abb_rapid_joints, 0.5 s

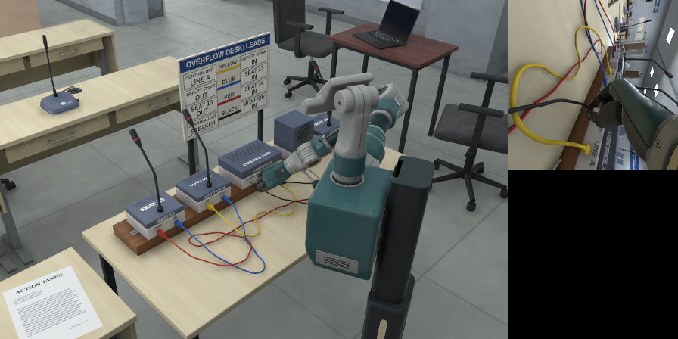R joints 31 101 -73 114 39 8 -19, 425 -408 62, 62 -28 -73, 41 91 0, 0, tips 16 39 124, 17 55 126, 6 44 70, -10 40 62, -21 40 56. Torso joints 649. Base. Camera -131 993 1128, 32 -77 -55, -92 -39 0
MoveAbsJ [31.0,101.3,-73.3,113.7,38.8,7.8,-18.7], vmax, fine, tool0;
g_MoveTo 0.0;
Set_thumb [15.6,39.0,124.4];
Set_index [17.0,55.0,125.9];
Set_middle [6.5,43.6,69.7];
Set_ring [-9.5,40.0,61.6];
Set_little [-20.7,39.8,55.6];
Set_torso [649.0];
Set_base [0.0,0.0,0.0];

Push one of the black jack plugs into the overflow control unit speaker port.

MoveAbsJ [20.4,100.0,-61.8,110.0,31.3,8.9,-9.5], vmax, fine, tool0;
g_MoveTo 0.2;
Set_thumb [17.1,56.1,117.4];
Set_index [19.4,36.6,117.9];
Set_middle [6.5,43.7,63.9];
Set_ring [-9.4,40.9,57.6];
Set_little [-21.1,40.6,52.3];
Set_base [-0.1,0.0,0.0];
